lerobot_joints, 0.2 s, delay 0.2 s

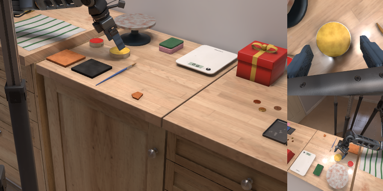R joints 22 69 81 106 129 88 -51, 508 -579 64, 15 -41 -90, -94 -33 -1, 94. Torso joints 322. Camera -1097 -488 740, 86 -11 -50, -12 -99 2
{"j1.pos": 22.0, "j2.pos": 68.9, "j3.pos": 81.1, "j4.pos": 106.4, "j5.pos": 129.3, "j6.pos": 88.2, "j7.pos": -51.4, "grip.pos": 100, "t1.pos": 322.1}

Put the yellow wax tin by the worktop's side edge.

{"j1.pos": 22.1, "j2.pos": 67.1, "j3.pos": 82.7, "j4.pos": 102.9, "j5.pos": 131.4, "j6.pos": 84.7, "j7.pos": -49.9, "grip.pos": 100, "t1.pos": 322.1}
